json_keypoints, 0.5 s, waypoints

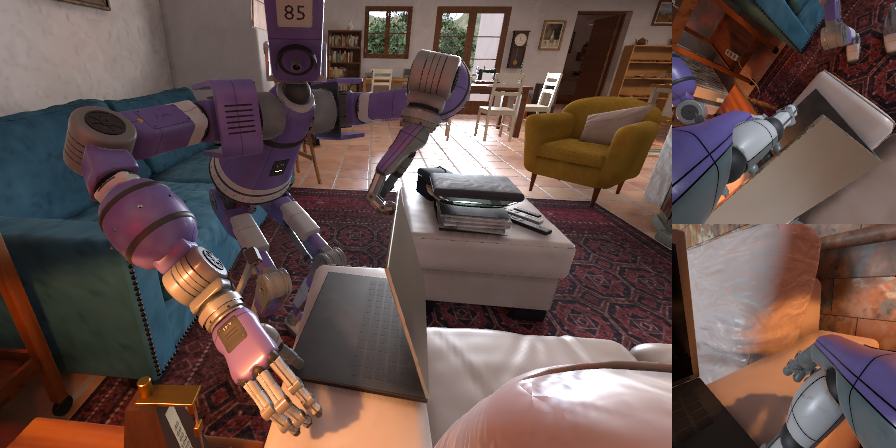R 683 -351 218, 43 48 -77, 89 -38 26, 96, tips 19 -10 123, 21 101 126, 4 101 125, -12 102 121. L 615 -61 391, 48 7 -87, 65 64 41, 0, tips 64 -96 80, 24 -80 105, 5 -84 111, -14 -77 104. Camera 981 -541 624, -70 58 -41, 63 77 1
{"right": {"points": [631.5, -408.0, 310.0, 631.8, -328.5, 203.0, 734.7, -372.7, 233.3], "thumb": [19.1, -10.2, 123.4], "index": [21.3, 101.0, 125.5], "middle": [3.9, 101.2, 125.1], "ring": [-12.2, 101.5, 121.3]}, "left": {"points": [557.2, -69.6, 496.1, 621.5, -54.8, 395.4, 608.4, -67.5, 387.1], "thumb": [64.4, -95.5, 80.0], "index": [23.7, -80.1, 104.7], "middle": [5.0, -84.5, 110.8], "ring": [-14.1, -76.6, 103.7]}}

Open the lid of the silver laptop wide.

{"right": {"points": [630.3, -407.4, 302.3, 639.4, -331.6, 197.1, 727.5, -370.0, 224.5], "thumb": [1.6, 0.4, 123.9], "index": [21.4, 101.1, 125.5], "middle": [3.8, 100.7, 125.2], "ring": [-12.2, 101.0, 121.4]}, "left": {"points": [608.9, 0.4, 487.9, 679.0, 8.1, 390.3, 666.4, -5.2, 382.2], "thumb": [64.2, -95.9, 79.9], "index": [22.7, -78.6, 104.7], "middle": [5.0, -84.3, 110.8], "ring": [-12.2, -80.8, 108.2]}}
